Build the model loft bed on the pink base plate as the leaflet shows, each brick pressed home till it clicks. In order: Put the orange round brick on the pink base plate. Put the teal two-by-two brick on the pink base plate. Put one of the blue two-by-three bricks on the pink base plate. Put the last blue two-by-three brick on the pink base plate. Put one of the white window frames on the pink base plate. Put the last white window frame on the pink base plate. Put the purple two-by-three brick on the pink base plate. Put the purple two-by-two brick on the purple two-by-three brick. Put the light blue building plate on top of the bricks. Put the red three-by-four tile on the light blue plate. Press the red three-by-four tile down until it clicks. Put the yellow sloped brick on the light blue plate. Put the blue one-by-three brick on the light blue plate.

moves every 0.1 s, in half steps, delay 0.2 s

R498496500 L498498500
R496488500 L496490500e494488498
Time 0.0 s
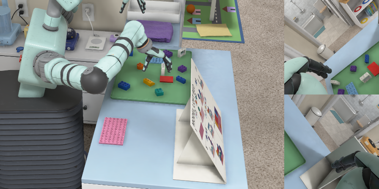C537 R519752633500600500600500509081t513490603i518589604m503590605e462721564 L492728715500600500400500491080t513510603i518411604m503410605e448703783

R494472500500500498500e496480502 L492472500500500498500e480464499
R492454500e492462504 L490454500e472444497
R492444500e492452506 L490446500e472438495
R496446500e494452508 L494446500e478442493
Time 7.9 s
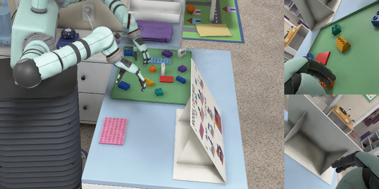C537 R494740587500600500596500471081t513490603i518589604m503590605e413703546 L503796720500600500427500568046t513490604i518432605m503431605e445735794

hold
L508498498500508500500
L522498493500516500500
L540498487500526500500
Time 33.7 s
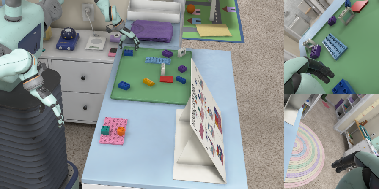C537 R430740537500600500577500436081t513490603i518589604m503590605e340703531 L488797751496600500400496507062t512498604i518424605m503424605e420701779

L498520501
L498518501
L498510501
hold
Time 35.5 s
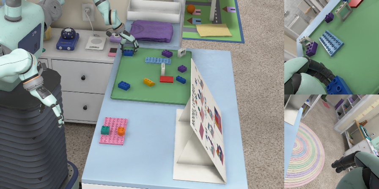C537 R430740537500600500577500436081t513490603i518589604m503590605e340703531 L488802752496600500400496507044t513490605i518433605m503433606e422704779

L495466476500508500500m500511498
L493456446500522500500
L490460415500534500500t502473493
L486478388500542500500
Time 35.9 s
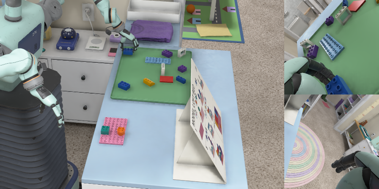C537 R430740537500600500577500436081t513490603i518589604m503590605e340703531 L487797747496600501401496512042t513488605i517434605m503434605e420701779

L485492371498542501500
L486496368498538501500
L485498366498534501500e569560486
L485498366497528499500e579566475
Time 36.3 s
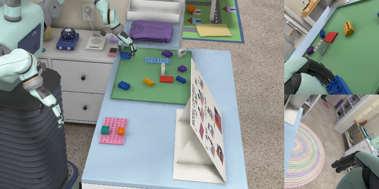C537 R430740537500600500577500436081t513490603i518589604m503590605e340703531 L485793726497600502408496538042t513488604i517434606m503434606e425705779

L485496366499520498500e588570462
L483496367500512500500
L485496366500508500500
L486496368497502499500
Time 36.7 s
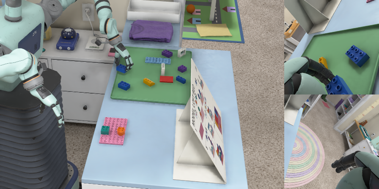C537 R430740537500600500577500436081t513490603i518589604m503590605e340703531 L482793696497600502418496557042t513488604i517434606m503433606e442719773

L484498369497494499500
L484498369499488498500
L483496367499482498500e567538353
L485496366500476500500e551524343
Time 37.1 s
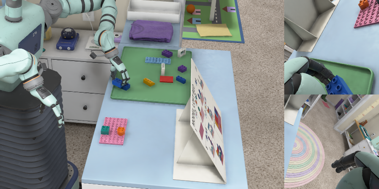C537 R430740537500600500577500436081t513490603i518589604m503590605e340703531 L478793666497600502418496558041t513488604i517434606m503433606e462735753

L485498371500470500500e533518340
L485498375499466498500e514510342
L486496388499464498500
L488496406497464499500
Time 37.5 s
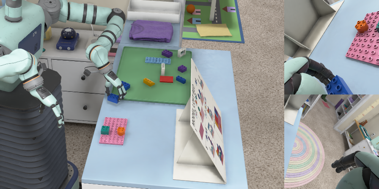C537 R430740537500600500577500436081t513490603i518589604m503590605e340703531 L475793637496600502409495542042t513488604i517434606m503433606e473741719

L492496425497470499500
L494498443499476498500
L497500464497482499500
L499504483497488499500
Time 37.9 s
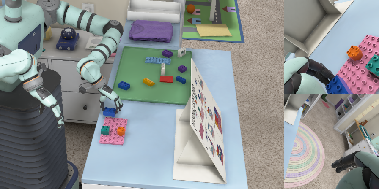C537 R430740537500600500577500436081t513490603i518589604m503590605e340703531 L472793614496600501402496518042t513488604i517434606m503433606e471740690

L499504494
hold
hold
hold
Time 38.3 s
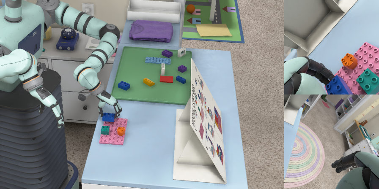C537 R430740537500600500577500436081t513490603i518589604m503590605e340703531 L472794608496600500400496509041t513488604i517434606m503433606e468740683

hold
hold
L500496504
hold
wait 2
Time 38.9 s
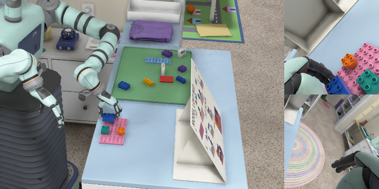C537 R430740537500600500577500436081t513490603i518589604m503590605e340703531 L472794608497600500400497509041t513488604i517434606m503433606e468741683

L497508503497500499500
L496518506497502497500
L498522505
L499522503
L499514503
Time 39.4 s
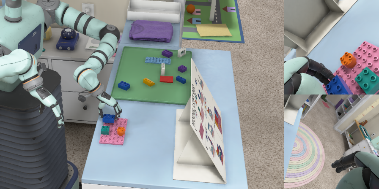C537 R430740537500600500577500436081t513490603i518589604m503590605e340703531 L472796609497600499400498509042t513488604i517434606m503433606e468742684

L499506503498500501500
L499504503
L499504503
hold
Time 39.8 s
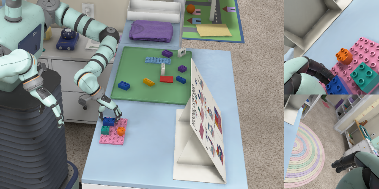C537 R430740537500600500577500436081t513490603i518589604m503590605e340703531 L472800609497600498400497509041t513488604i517434606m503433606e468745684

hold
Lt501473493i500518496
hold
Lt501471493i500519496
L498506501t501470492i500520495m500511497
L498514501t501469491
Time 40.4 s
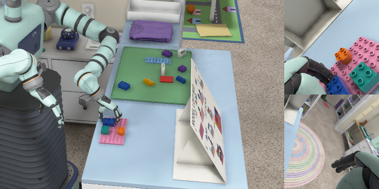C537 R430740537500600500577500436081t513490603i518589604m503590605e340703531 L472801609497600498400497509041t513488604i518434605m503434606e468745684

L497520503
L497526503
L499522503t503469492
hold
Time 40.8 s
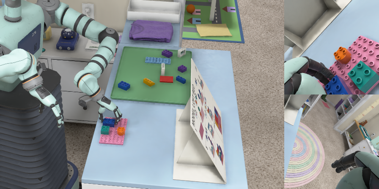C537 R430740537500600500577500436081t513490603i518589604m503590605e340703531 L472802609498600498400498509041t513488604i518434605m503434605e467746684

hold
L497512503500500500500t502476495i499515497m501508498
L496506502t500492499i500505500m500503500
L498502501t500501500i500499500m500499500
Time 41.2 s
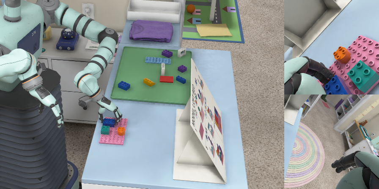C537 R430740537500600500577500436081t513490603i518589604m503590605e340703531 L472802609498600498400498509041t513488604i518435605m503434605e467747684

L496500502t500501500
Lt500501500i500498500m500498500
L497496503t500501500i500498500m500498500
Lt500506500i500494500m500494500
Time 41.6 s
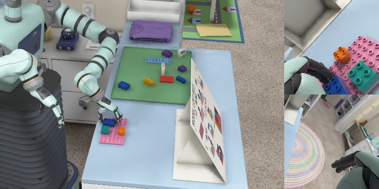C537 R430740537500600500577500436081t513490603i518589604m503590605e340703531 L472802609498600498400498509046t512491604i518433605m503433605e467746684

L500494504t500509500i500490500m500490500
L501484506t500507500i500493500m500492500
L501474513500502500500m500496500
L504474538500508500500t501500500
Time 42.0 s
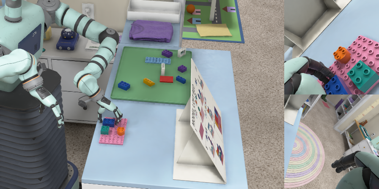C537 R430740537500600500577500436081t513490603i518589604m503590605e340703531 L472802609498600498400498509055t512495604i518427605m503427605e467746684

L510478566500514500500
L515486596502520499500t500499500
L520494621502524499500
L521498629502526499500
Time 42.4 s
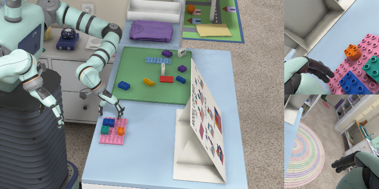C537 R430740537500600500577500436081t513490603i518589604m503590605e340703531 L473797616498600498401499515062t513498604i518424605m503423605e471743693

L520500631502526499500
L520498630502526499500
L519498623502524499500e460466639
L518500611502522499500
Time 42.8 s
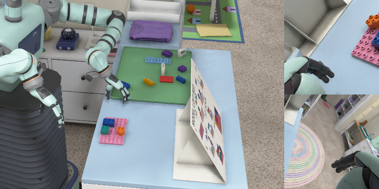C537 R430740537500600500577500436081t513490603i518589604m503590605e340703531 L478797643499600498406500534062t513498604i518424605m503423605e472742725

L515500594502520499500
L513498576501514502500
L510498559501510502500
L507498539502508499500
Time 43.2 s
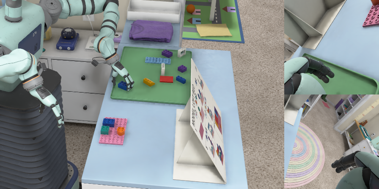C537 R430740537500600500577500436081t513490603i518589604m503590605e340703531 L483797670500600500414501551062t512498604i518424605m503423605e460733756

L504498523
L501498511500502500500
hold
hold
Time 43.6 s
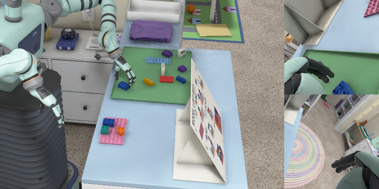C537 R430740537500600500577500436081t513490603i518589604m503590605e340703531 L485797677500600500416500555062t513498604i518424605m503423605e456730761

hold
L498496501
L498502501
L498512501
L498520501
L499522503
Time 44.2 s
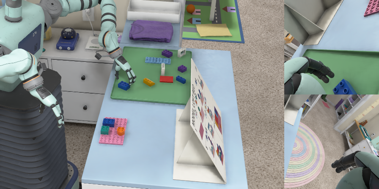C537 R430740537500600500577500436081t513490603i518589604m503590605e340703531 L485797677500600500417500555062t513498604i518424605m503423605e456730761

L499516503
hold
hold
hold
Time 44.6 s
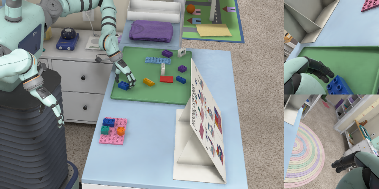C537 R430740537500600500577500436081t513490603i518589604m503590605e340703531 L485802677500600500417500555062t513498604i518424605m503423605e456733761

hold
hold
L499498498
hold
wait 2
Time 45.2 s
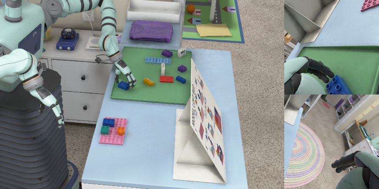C537 R430740537500600500577500436081t513490603i518589604m503590605e340703531 L485802677500600500417500555062t513498604i518424605m503423605e456733760

Lt500493500i500506500m501505500
hold
Li500506500m500505500
Lt500495500i500506500m500505500
Lt500495500i500506500m500505500
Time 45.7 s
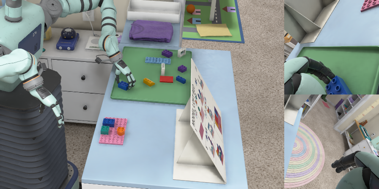C537 R430740537500600500577500436081t513490603i518589604m503590605e340703531 L485802677500600500417500555052t513493604i518429605m504427605e456734760

Lt500495500i500505500m500505500
Lt500501500i500500501m500505500
Lt500501500i500499500m500501500
Lt501490499i500506499m500502500
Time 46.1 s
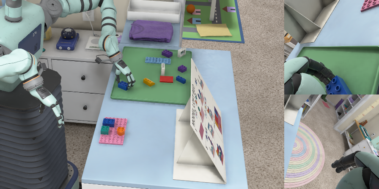C537 R430740537500600500577500436081t513490603i518589604m503590605e340703531 L485802677500600500417500555045t512490604i518433605m503432605e456734760

Lt501479497i499513498m500504499
Lt502472494i499517497m500507499
Lm500508498
L497490499t502474494i500519496m500510498
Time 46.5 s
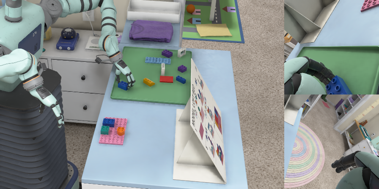C537 R430740537500600500577500436081t513490603i518589604m503590605e340703531 L485802677500600500417500555042t513488604i517433605m503433605e456734760

L498480495
L495466478500496500500
L492456453500492500500
L488460422500488500500e551504428
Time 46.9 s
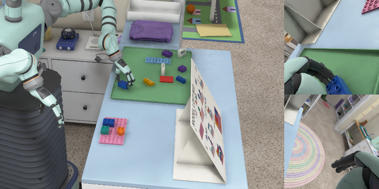C537 R430740537500600500577500436081t513490603i518589604m503590605e340703531 L485799676500600500416500555042t513488604i518434605m503433605e457733760

L482476394500484500500e564518389
L480490379500480500500
L479494373500480500500
L479496371499480498500
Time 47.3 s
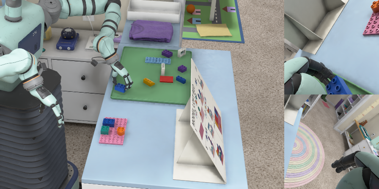C537 R430740537500600500577500436081t513490603i518589604m503590605e340703531 L482793657500600500411500546042t512488604i518434605m503433605e467734745

L478496374499480498500
L478496374499482498500
L478496374499482498500
L479496378499480498500
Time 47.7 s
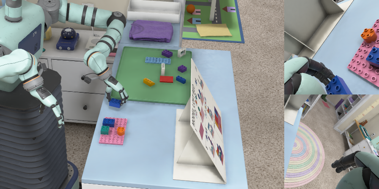C537 R430740537500600500577500436081t513490603i518589604m503590605e340703531 L476793624500600501405500530042t512488604i518434605m503433605e473740703

L481496386497482499500
L482498398497484499500
L486498412497486499500
L490496430497490499500
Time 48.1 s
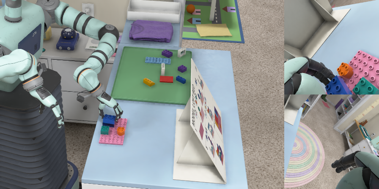C537 R430740537500600500577500436081t513490603i518589604m503590605e340703531 L472793598500600502401500516042t512488604i518434605m503433605e464740675

L492496449497492499500
L494498468497494499500
L497504484
L499504494
